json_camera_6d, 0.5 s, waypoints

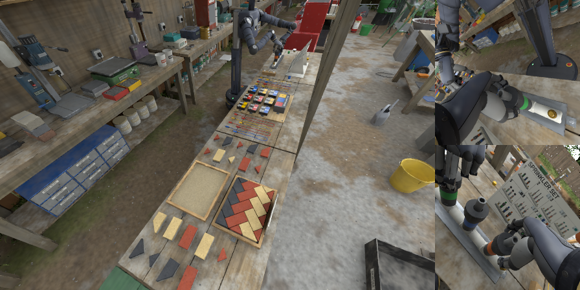R 698 -1090 2114, 5 70 72, 99 6 -13, 61, tips 12 9 124, 24 84 126, 6 85 125, -10 41 60, -21 39 55. L 798 -1233 2247, 5 70 71, 94 -27 20, 46, tips 21 -17 124, 22 -80 125, 5 -76 125, -10 -42 56, -22 -41 51. Base. Camera 959, -5 -69 -72
{"right": {"position": [0.698, -1.090, 2.114], "rotation": [0.131, -0.715, 0.687, 0.990, 0.058, -0.129], "gripper": 0.061, "thumb": [0.012, 0.009, 0.124], "index": [0.024, 0.084, 0.126], "middle": [0.006, 0.085, 0.125], "ring": [-0.010, 0.041, 0.060], "little": [-0.021, 0.039, 0.055]}, "left": {"position": [0.798, -1.233, 2.247], "rotation": [-0.332, -0.662, 0.672, 0.942, -0.272, 0.197], "gripper": 0.046, "thumb": [0.021, -0.017, 0.124], "index": [0.022, -0.080, 0.125], "middle": [0.005, -0.076, 0.125], "ring": [-0.010, -0.042, 0.056], "little": [-0.022, -0.041, 0.051]}, "base": [0.000, 0.000, 0.000]}

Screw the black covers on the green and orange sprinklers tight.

{"right": {"position": [0.697, -1.091, 2.115], "rotation": [0.131, -0.714, 0.687, 0.990, 0.058, -0.128], "gripper": 0.060, "thumb": [0.014, 0.009, 0.124], "index": [0.024, 0.085, 0.126], "middle": [0.006, 0.085, 0.125], "ring": [-0.010, 0.039, 0.065], "little": [-0.021, 0.039, 0.059]}, "left": {"position": [0.798, -1.236, 2.248], "rotation": [0.057, -0.724, 0.687, 0.997, 0.004, -0.078], "gripper": 0.030, "thumb": [0.008, -0.035, 0.120], "index": [0.023, -0.069, 0.124], "middle": [0.007, -0.069, 0.123], "ring": [-0.010, -0.043, 0.055], "little": [-0.022, -0.042, 0.050]}, "base": [0.000, 0.000, 0.001]}
